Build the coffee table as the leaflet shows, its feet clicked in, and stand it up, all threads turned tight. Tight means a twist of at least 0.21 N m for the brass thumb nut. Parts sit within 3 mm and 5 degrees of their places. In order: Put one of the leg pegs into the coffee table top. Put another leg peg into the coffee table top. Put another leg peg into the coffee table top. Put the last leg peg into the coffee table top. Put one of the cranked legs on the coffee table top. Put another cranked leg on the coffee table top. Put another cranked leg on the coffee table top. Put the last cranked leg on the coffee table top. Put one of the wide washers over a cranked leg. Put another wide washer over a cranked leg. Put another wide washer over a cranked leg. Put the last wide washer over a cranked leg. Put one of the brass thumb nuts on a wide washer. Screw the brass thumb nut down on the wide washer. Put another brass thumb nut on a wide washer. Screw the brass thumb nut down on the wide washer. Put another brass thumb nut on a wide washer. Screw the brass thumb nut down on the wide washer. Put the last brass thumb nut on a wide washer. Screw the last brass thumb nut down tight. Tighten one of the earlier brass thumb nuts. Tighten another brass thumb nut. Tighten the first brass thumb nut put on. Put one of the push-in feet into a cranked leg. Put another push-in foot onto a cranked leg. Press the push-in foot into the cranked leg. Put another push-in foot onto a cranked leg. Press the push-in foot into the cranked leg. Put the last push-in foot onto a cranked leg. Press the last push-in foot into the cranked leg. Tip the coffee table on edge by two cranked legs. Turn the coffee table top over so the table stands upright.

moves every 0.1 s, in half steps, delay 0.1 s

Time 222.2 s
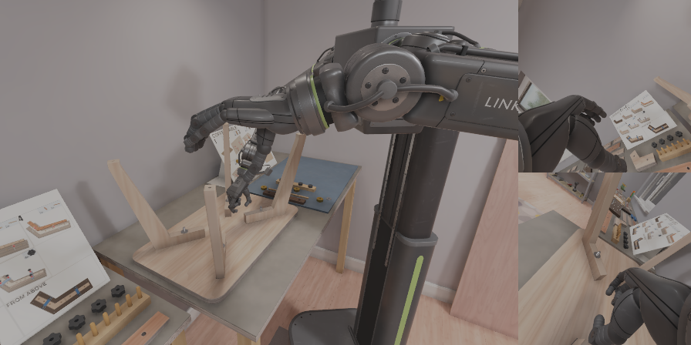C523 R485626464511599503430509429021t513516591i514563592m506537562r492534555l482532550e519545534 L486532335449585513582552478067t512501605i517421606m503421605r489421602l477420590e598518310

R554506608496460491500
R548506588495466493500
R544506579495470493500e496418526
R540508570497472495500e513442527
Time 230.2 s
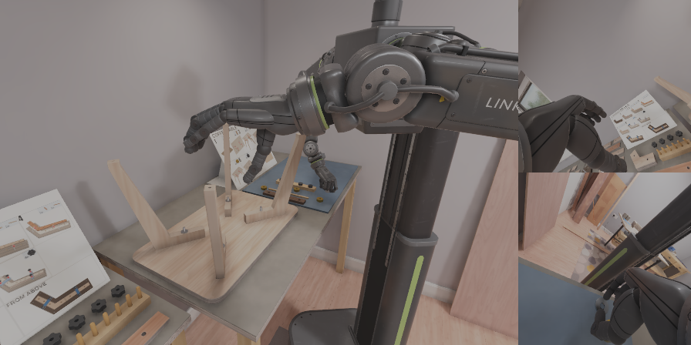C523 R574639519501600498562498421010t514523591i515553592m506537554r492534549l482534545e555527560 L487532335449585513582552478067t512501605i517421606m503421605r489421602l477420590e597518310

R358454486503512495500
R354458483503512497500
R355460481503512497500
R356464477502512498500e465498492
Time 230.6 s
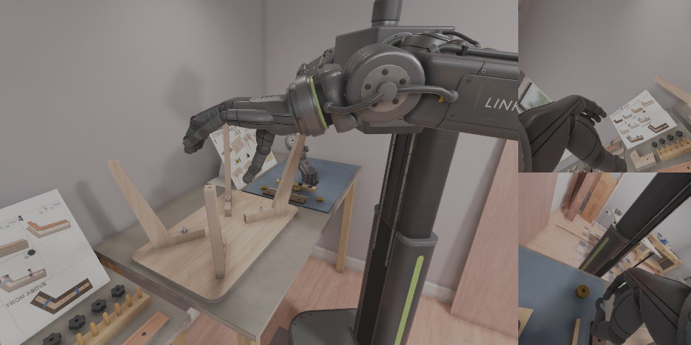C523 R552630518503600500557498418010t514523591i515553592m506537554r492534549l482534545e553523561 L486532335450585513582552478067t512501605i517421606m503421605r489421602l477420590e597518310

R355468471502514498500
R357476459502514500500
R362482446502516500500
R375492424502518502500
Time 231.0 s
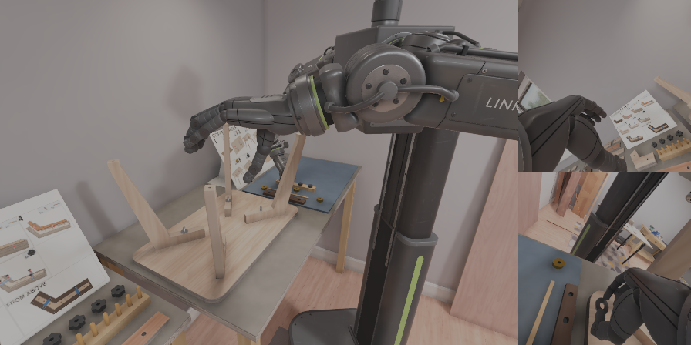C523 R527624513505600501550499414010t514523591i515553592m506537554r492534549l482534545e544524558 L486532335450585513582552478067t512501605i517421606m503421605r489421602l477420590e597518310

R390498405501518504500
R411506383499518504500e439524462
R432514371499518506500e441526459
R453526375499516506500e450528458
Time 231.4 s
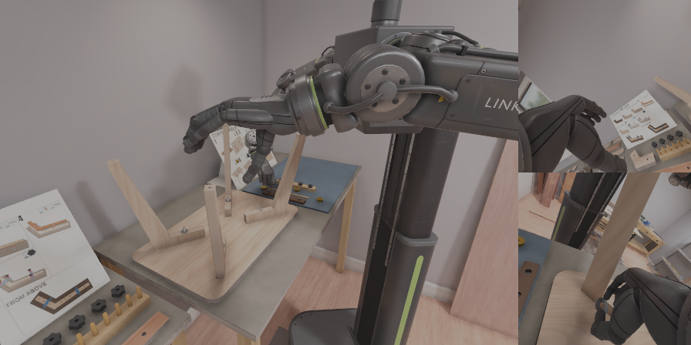C523 R508623499504600501541500409010t514523591i515553592m506537554r492534549l482534545e531530551 L486532335450585513582552478067t512501605i517421606m503421605r489421602l477420590e597518310

R468536391499514506500e463532461
R483544425e476530468
R494546460
R499534485500502502500
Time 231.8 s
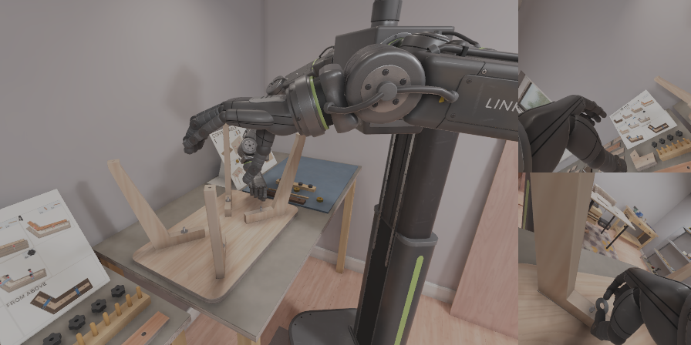C523 R501628480501600501533500406010t514523591i515553592m506537554r492534549l482534545e521536542 L486532334450585513582552478067t512501605i517421606m503421605r489421602l477420590e598518310

hold
hold
hold
hold
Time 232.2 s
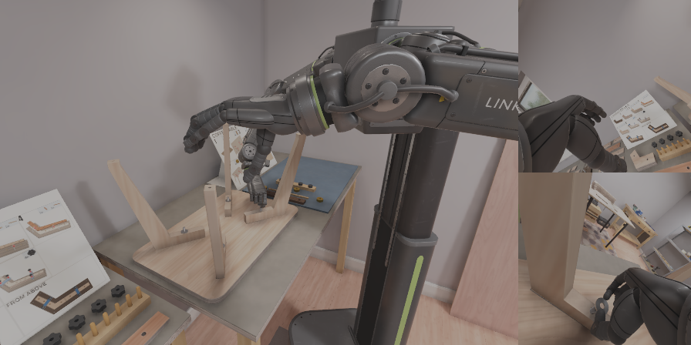C523 R501632478500600501532500405010t514523591i515553592m506537554r492534549l482534545e520539540 L486532335450585513582552478067t512501605i517421606m503421605r489421602l477420590e598518310

hold
hold
R498504500
R498506500
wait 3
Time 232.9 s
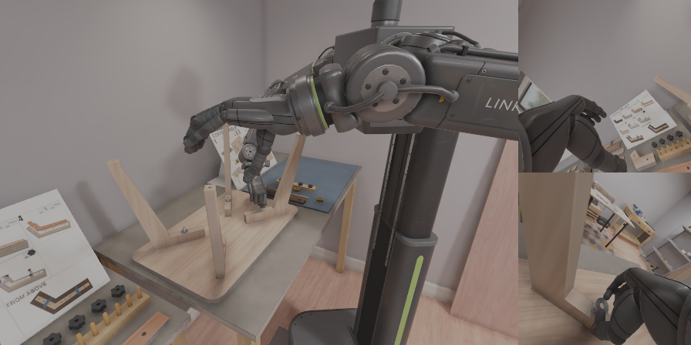C523 R501632479500600501532500405010t514523591i515553592m506537554r492534549l482534545e521539540 L486532335450585513582552478067t512501605i517421606m503421605r489421602l477420590e598518310

R498506500
R500508500
R500510500
R498510500
R498510498
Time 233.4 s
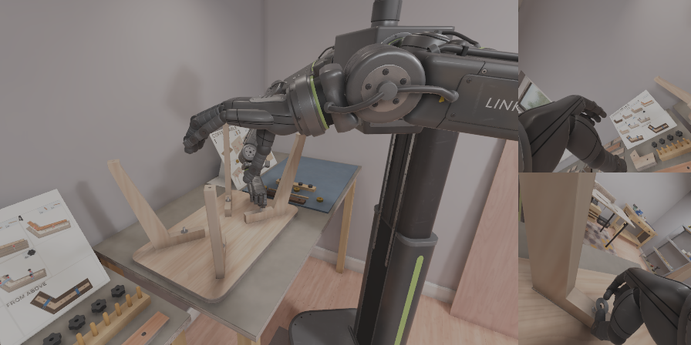C523 R501633479500600501532500405010t514523591i515553592m506537554r492534549l482534545e521540540 L486532335450585513582552478067t512501605i517421606m503421605r489421602l477420590e598518310

R498510498
R498510498
R498510498
hold
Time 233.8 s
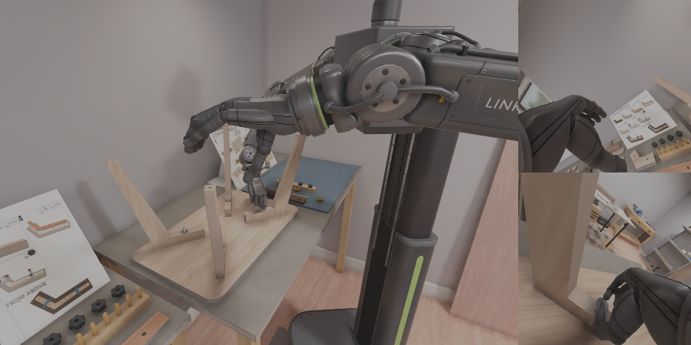C523 R501635479500600501532500405010t514523591i515553592m506537554r492534549l482534545e521541539 L486532335450585513582552478067t512501605i517421606m503421605r489421602l477420590e598518310

hold
R496504499
hold
hold
hold
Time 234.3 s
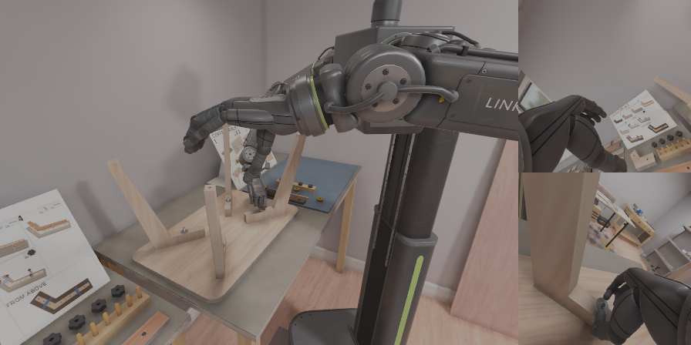C523 R501635479500600501532500405009t515523591i515553592m506537554r492534549l482534545e521541539 L486532335450585513582552478067t512501605i517421606m503421605r489421602l477420590e598518310

R498510498
R498516498
R498520498
R498520498
R498516498
